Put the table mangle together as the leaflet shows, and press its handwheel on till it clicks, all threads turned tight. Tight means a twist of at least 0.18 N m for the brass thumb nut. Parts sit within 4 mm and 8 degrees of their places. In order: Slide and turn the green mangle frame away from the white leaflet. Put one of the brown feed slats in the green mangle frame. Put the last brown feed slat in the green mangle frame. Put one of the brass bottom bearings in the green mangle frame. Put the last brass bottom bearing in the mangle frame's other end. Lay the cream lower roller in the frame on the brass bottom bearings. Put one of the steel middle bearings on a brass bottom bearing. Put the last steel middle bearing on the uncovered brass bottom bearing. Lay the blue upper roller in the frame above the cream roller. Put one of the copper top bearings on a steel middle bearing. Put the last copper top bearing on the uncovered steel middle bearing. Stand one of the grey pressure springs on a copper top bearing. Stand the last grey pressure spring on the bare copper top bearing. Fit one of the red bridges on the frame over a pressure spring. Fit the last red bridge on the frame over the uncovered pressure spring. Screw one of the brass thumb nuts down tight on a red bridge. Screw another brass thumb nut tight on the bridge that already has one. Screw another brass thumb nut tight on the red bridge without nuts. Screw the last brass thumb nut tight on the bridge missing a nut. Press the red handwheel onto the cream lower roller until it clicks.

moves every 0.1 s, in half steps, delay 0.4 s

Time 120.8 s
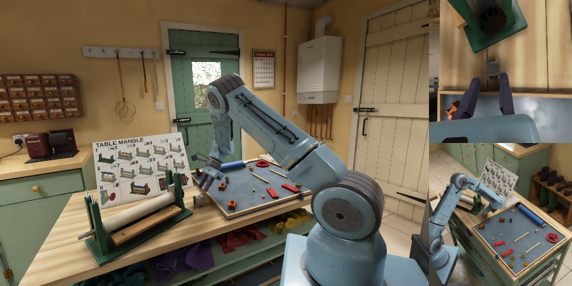C512 R477595444446577466447500585035e505500403

R501500498
hold
hold
R502500499500500500465
hold
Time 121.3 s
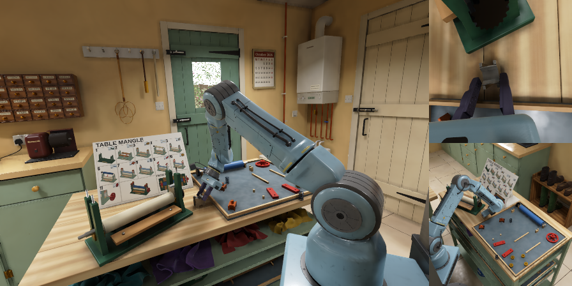C512 R475601442445577466447500585035e504503404

hold
hold
hold
hold
R500488500
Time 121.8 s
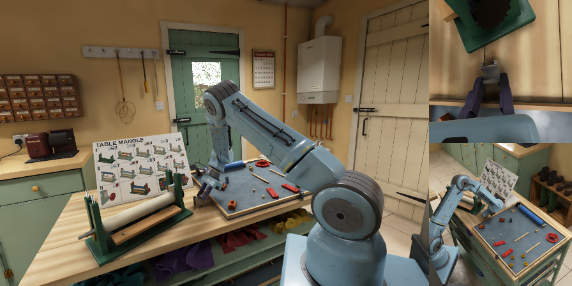C512 R475601442445577466447500585027e504502404

R500472500
R500444500499504498500e506468474
R504424499501510496500
R508410492500516494500
R512404484500522492500
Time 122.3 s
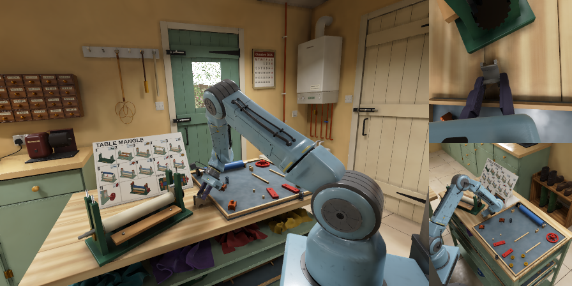C512 R475598442445577466448500585027e505501403

R504412466502526491500
R494424446502528491500
R484440430502532491500
R475452422502534491500
R467466420502534493500
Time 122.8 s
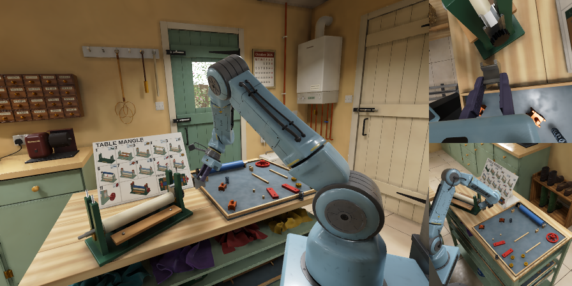C512 R477573436446581478466502594027e509484386

R461474423503536495500e530462408
R454476427503536497500e530468416
R447476433504536499500e519480421
R437478440502536499500e505494422
R428478444502536501500e490506422
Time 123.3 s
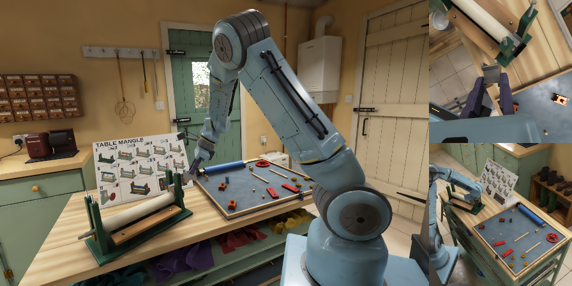C512 R469562415447585498498501600027e515470358

R417478449503536503500e475516420
R409478453503536505500e458532412
R406478458503534505500e441550402
R405476461504532507500
R405476461504530507500
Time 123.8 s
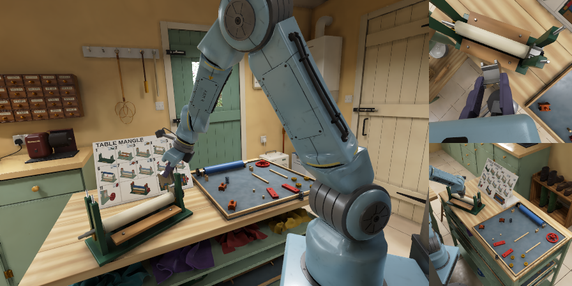C512 R452557401449585516528499596027e514469336

R405478459504528507500
R411480459504524509500
R415482460504522509500
R433492464502518508500
R453504471502514506500
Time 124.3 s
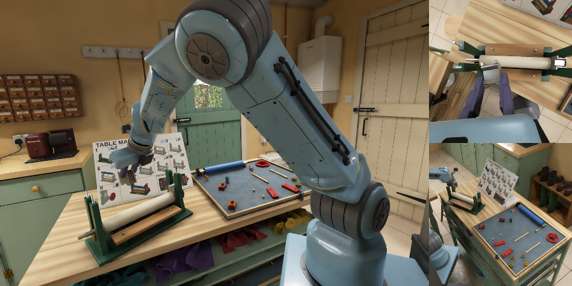C512 R426551390453581534556498583027e498487311

R470514481502510506500
R480524487501506504500
R492528494501504502500
R499526498501502502500
R502516499
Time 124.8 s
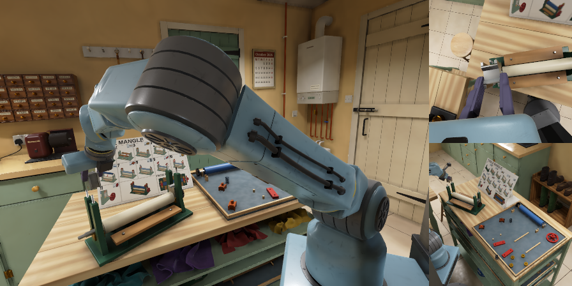C512 R409551381454578543568500573027e489503300

hold
hold
hold
hold
R500500500
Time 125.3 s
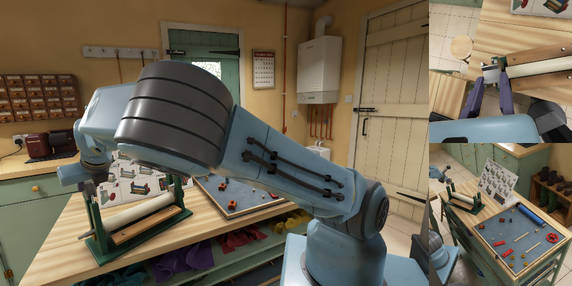C512 R408556380454577544569500572027e487507299

R500504500502500501500
R500506500
R500506500503500503500
R500508500
R502510499
R500508500
R500508500
R500510500
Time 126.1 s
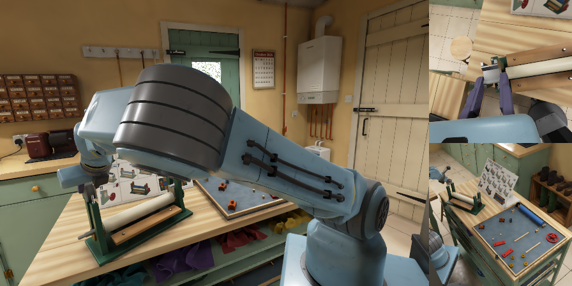C512 R408558380453575546569500572027e487508298

R502510499
R502510499
R499510498
R499510498
R502508499
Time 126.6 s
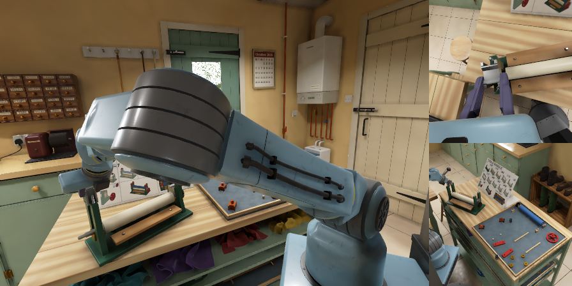C512 R408561380452575546570500572027e486509298

R502506499
R502506499
hold
hold
hold
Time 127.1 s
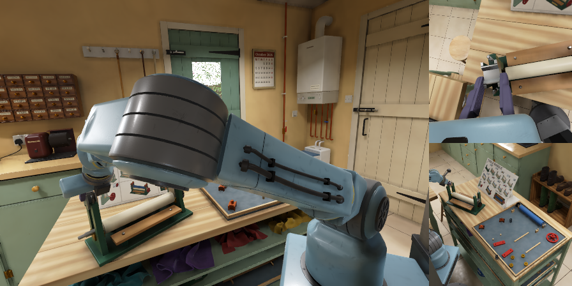C512 R408564380452575546570500572027e486510298

R502498499500500500507
hold
R501498498502500501500
R499500498503500503500
R500500500508500508500
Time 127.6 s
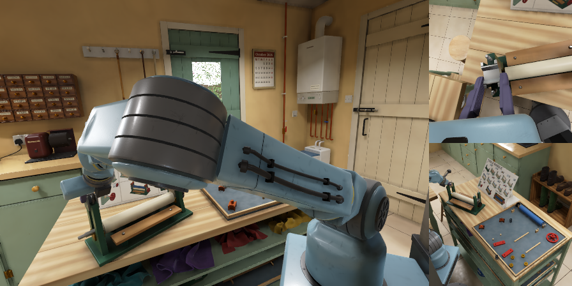C512 R408565380453575546570500572027e486510298

R500502500514500513500
R499504498517500518500
R498506501517500518500e508510481
R501510502517500516500e500526477
R501536502
